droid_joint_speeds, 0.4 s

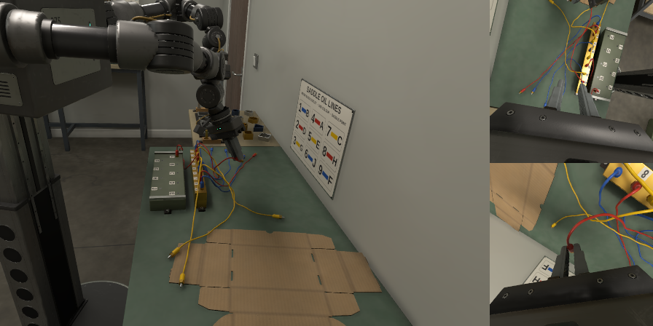R joints 91 -16 -108 73 -75 -21 120, 568 84 1073, 46 -4 -89, -77 49 -42, 11. L joints 115 67 -115 125 -59 11 80, 445 323 1183, 14 -38 -91, -94 -34 0, 27. Torso joints 922. Base. Camera 654 -812 1496, -6 89 -44, 99 11 9

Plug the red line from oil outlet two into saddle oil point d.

[0.00, -0.01, 0.00, -0.01, -0.01, 0.00, 0.00, 1.00, 0.00, 0.02, 0.00, 0.00, 0.00, 0.00, -0.01, 0.75, 0.000, 0.000, 0.000, -0.439]
